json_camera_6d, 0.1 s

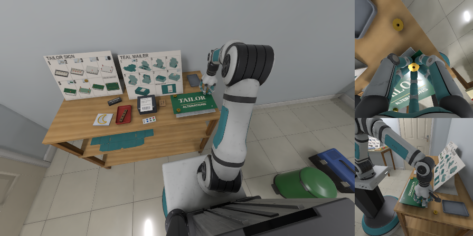R 212 -196 865, 0 57 82, 8 82 -57, 21, tips 0 -19 146, 17 -6 147, 11 15 146, -10 15 147, -17 -5 147. Base. Head -11 55. Camera 1468, 0 -57 -82
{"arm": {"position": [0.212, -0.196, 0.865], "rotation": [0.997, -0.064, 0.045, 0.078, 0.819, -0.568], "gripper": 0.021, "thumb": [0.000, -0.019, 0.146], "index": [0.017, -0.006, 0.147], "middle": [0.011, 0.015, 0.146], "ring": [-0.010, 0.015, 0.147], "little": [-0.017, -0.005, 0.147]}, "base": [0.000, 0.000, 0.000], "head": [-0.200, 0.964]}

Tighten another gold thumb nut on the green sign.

{"arm": {"position": [0.211, -0.196, 0.865], "rotation": [0.996, -0.072, 0.049, 0.087, 0.818, -0.568], "gripper": 0.007, "thumb": [0.000, -0.019, 0.146], "index": [0.017, -0.005, 0.147], "middle": [0.010, 0.015, 0.146], "ring": [-0.010, 0.014, 0.146], "little": [-0.017, -0.005, 0.146]}, "base": [0.000, 0.000, 0.000], "head": [-0.200, 0.964]}
